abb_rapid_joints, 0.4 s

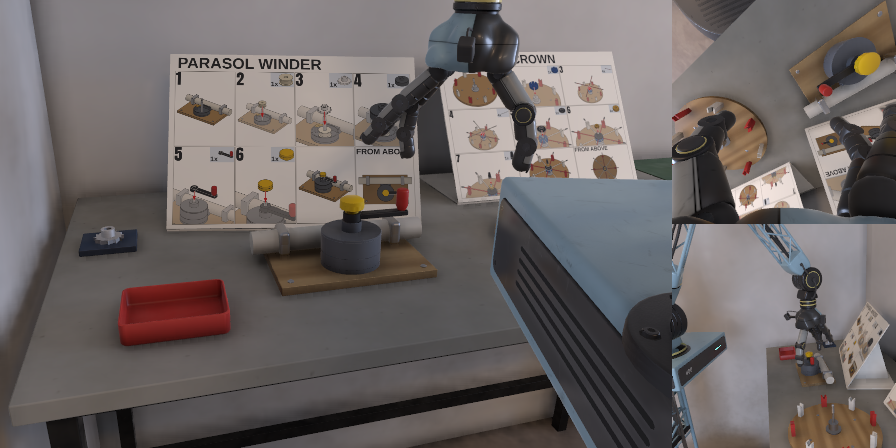R joints 5 23 29 124 -19 37 -32, 544 179 951, 0 0 -100, 35 94 0, 132, tips 0 -79 176, 30 124 157, 0 76 178, -30 124 157. Torso joints 488. Camera -230 354 1139, 93 -1 -36, 0 -100 2
MoveAbsJ [5.1,23.1,29.5,124.3,-18.6,36.9,-32.0], vmax, fine, tool0;
g_MoveTo 131.5;
Set_thumb [0.0,-79.1,176.0];
Set_index [30.3,124.5,156.9];
Set_middle [0.0,75.7,178.0];
Set_ring [-30.3,124.5,156.9];
Set_torso [488.2];

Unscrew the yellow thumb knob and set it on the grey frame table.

MoveAbsJ [-5.3,22.3,20.7,123.8,-13.0,36.0,0.5], vmax, fine, tool0;
g_MoveTo 105.6;
Set_thumb [0.0,-68.2,176.3];
Set_index [30.3,124.2,157.3];
Set_middle [0.0,58.7,178.1];
Set_ring [-30.3,124.2,157.3];
